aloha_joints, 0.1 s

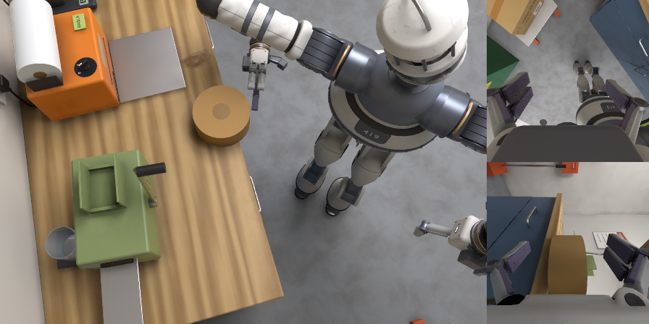R joints 156 69 -86 134 57 -104 -123, 131 -329 915, 91 42 1, 0 0 100, 120. L joints 160 37 57 88 -44 -104 42, 329 220 1144, 0 0 -100, 0 -100 0, 120. Torso joints 443. Camera 613 -91 1990, -27 -15 -95, -50 87 0
[2.800, 0.647, 1.002, 1.530, -0.759, -1.813, 0.731, 1.00, 2.715, 1.199, -1.502, 2.335, 0.994, -1.818, -2.149, 1.00, 0.443]

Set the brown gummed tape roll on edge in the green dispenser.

[2.801, 0.647, 1.002, 1.530, -0.759, -1.814, 0.732, 1.00, 2.712, 1.191, -1.499, 2.335, 0.993, -1.818, -2.144, 1.00, 0.443]
